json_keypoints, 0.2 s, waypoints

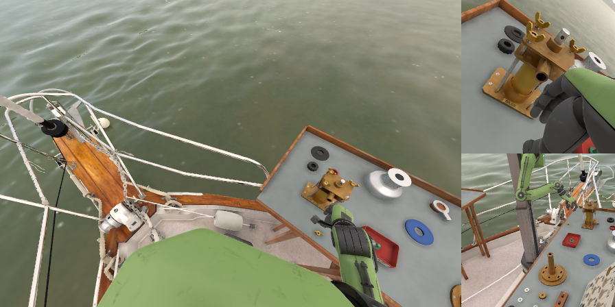R 353 -286 129, 2 -2 -100, 91 -40 2, 31, tips 15 24 125, 24 70 125, 7 70 125, -10 40 66. Base. Camera 116 24 772, 52 19 -83, 34 -94 0
{"arm": {"points": [351.5, -283.3, 249.4, 330.0, -275.4, 128.8, 376.8, -296.1, 130.0], "thumb": [14.9, 23.9, 124.7], "index": [23.6, 69.7, 125.2], "middle": [6.6, 70.4, 125.1], "ring": [-9.8, 40.1, 66.0]}, "base": [0.0, 0.0, 0.000]}

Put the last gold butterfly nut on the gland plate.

{"arm": {"points": [328.8, -309.2, 191.4, 305.1, -299.1, 71.4, 352.5, -319.6, 71.4], "thumb": [15.1, 23.9, 124.7], "middle": [6.6, 71.0, 125.2], "ring": [-9.8, 40.1, 65.5]}}
